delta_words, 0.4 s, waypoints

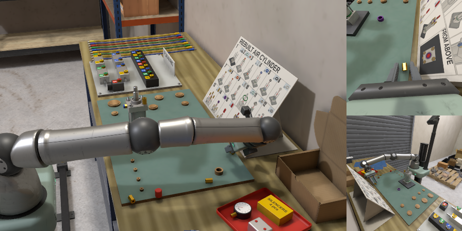R 196 769 1146, -32 70 63, 89 0 45, 29. Base. Camera 1667, 0 49 87, 100 1 0

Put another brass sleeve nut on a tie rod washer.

R down 10 tipaway 0
